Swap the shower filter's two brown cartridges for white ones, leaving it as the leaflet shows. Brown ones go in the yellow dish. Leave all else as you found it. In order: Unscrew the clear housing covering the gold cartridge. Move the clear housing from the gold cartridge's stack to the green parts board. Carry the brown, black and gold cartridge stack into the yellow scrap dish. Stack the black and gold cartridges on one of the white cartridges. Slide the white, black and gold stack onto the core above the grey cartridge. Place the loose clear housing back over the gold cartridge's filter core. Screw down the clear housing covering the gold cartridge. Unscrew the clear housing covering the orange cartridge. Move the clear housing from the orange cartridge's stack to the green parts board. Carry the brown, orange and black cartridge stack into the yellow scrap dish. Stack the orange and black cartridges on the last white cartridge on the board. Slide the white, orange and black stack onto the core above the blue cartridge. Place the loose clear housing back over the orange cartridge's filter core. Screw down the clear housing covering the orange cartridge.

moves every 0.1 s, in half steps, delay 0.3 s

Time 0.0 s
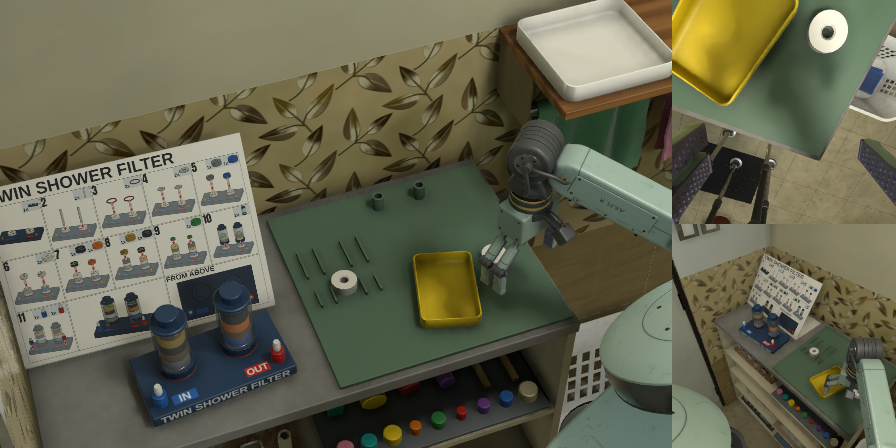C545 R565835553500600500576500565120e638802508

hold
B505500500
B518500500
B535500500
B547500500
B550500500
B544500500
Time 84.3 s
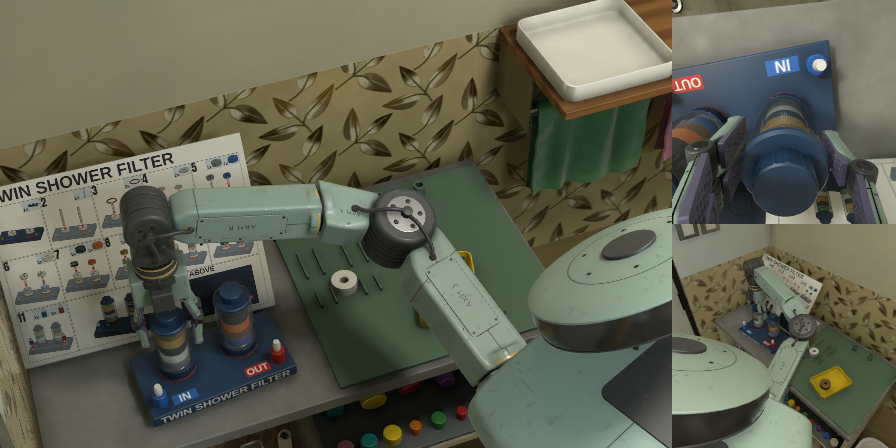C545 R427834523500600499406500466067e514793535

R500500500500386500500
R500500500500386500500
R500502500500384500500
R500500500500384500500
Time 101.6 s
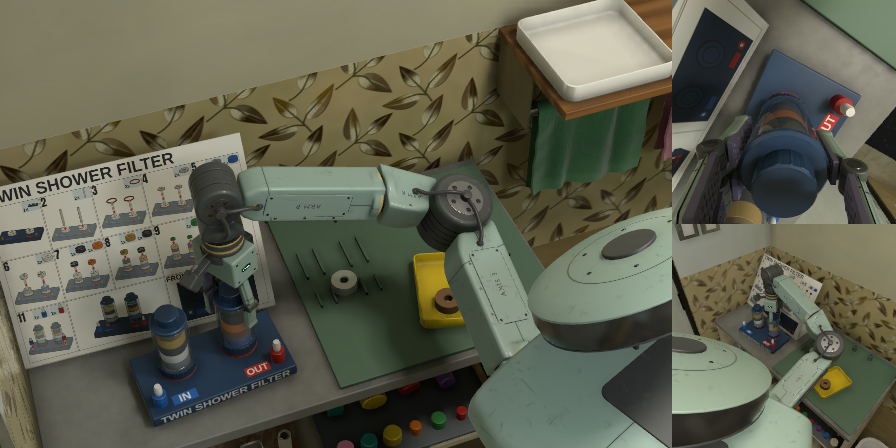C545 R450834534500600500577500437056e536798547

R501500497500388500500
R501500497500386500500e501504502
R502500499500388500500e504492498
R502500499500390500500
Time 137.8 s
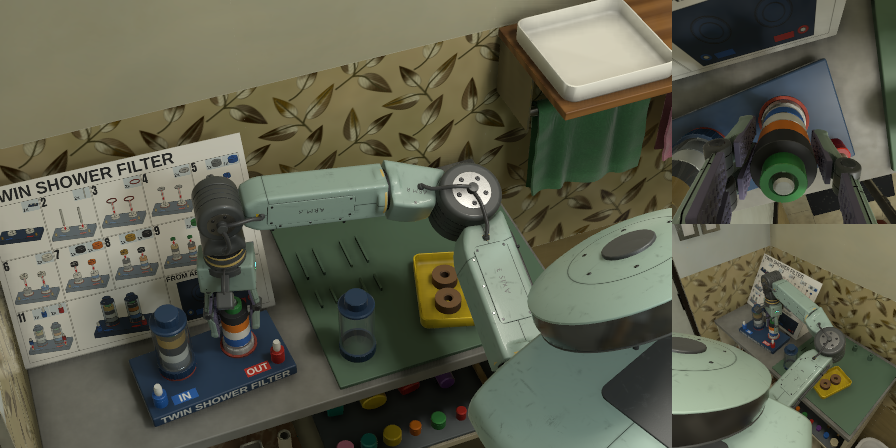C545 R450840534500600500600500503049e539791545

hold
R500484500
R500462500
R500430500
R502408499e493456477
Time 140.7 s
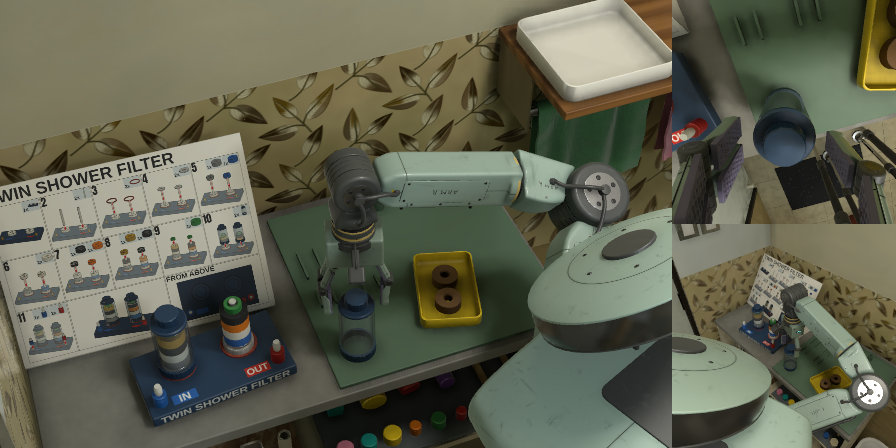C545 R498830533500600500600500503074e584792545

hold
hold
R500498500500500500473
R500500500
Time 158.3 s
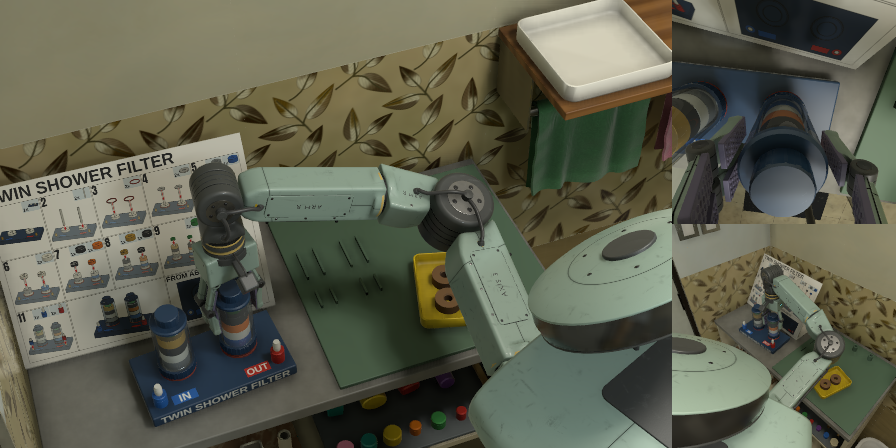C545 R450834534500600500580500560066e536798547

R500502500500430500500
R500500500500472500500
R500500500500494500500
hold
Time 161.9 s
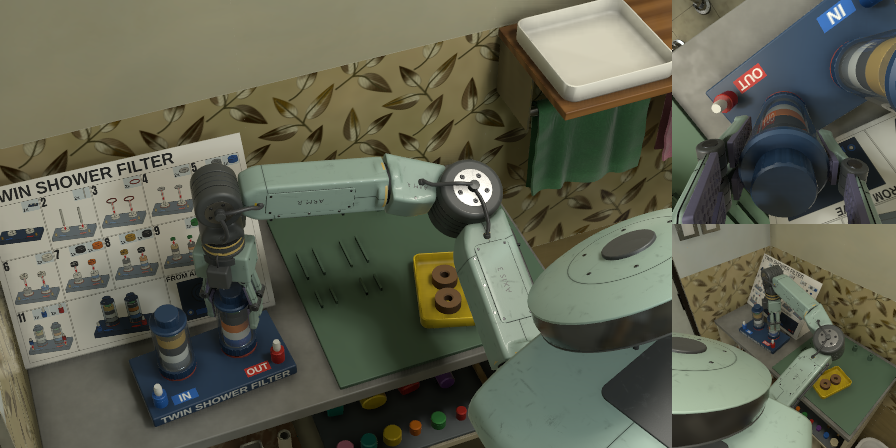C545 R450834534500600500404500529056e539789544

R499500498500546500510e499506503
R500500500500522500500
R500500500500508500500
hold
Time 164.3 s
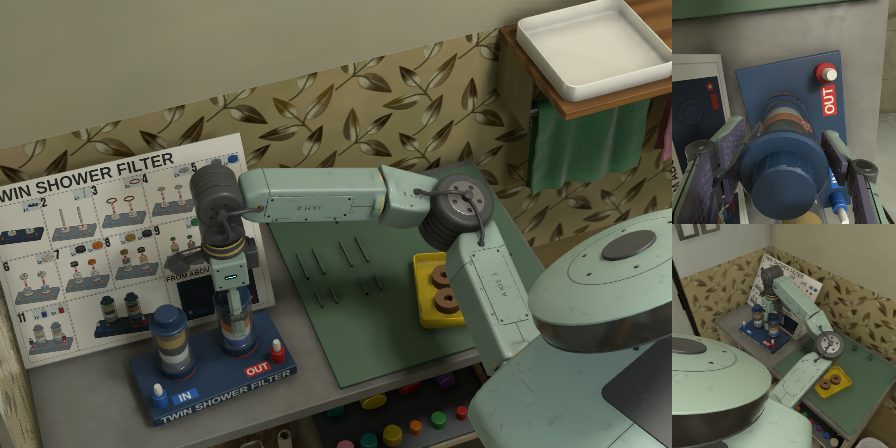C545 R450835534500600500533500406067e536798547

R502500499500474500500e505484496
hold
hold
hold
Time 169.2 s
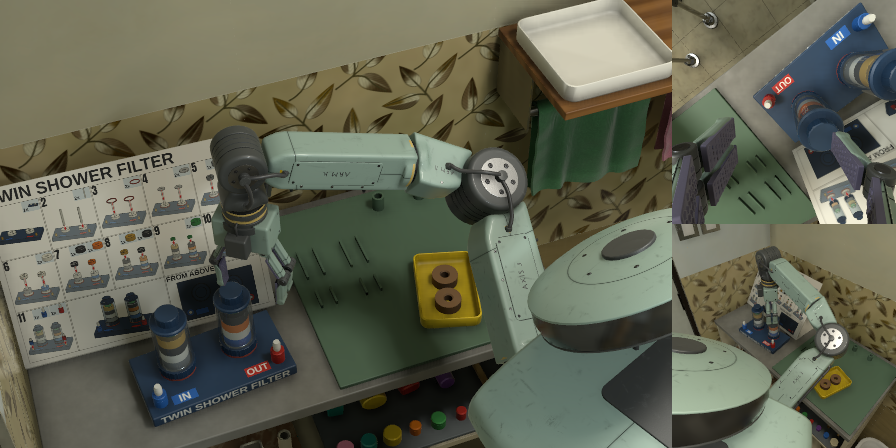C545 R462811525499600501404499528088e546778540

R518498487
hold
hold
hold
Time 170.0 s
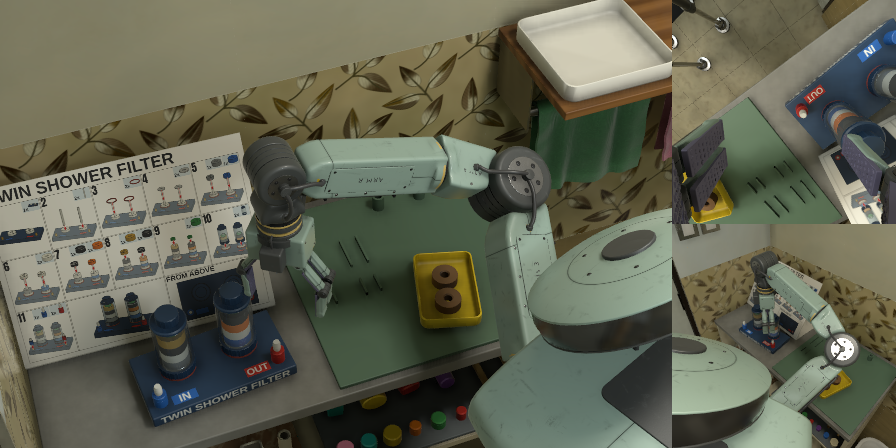C545 R473809518500600500404500528100e554780542

hold
hold
hold
hold
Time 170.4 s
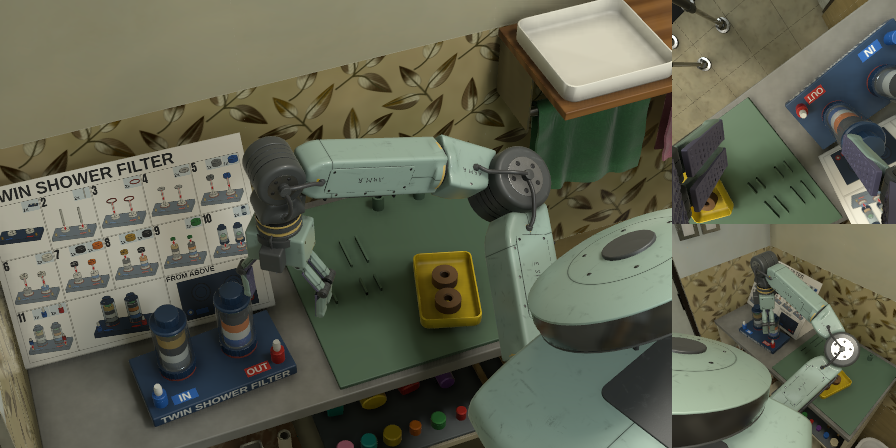C545 R473809518500600500404500528100e554780542

hold
hold
hold
hold
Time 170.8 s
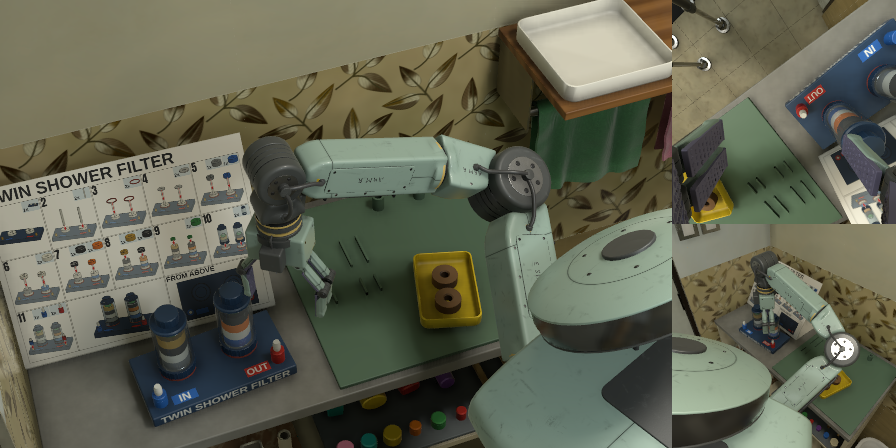C545 R473809518500600500404500528100e554780542

done
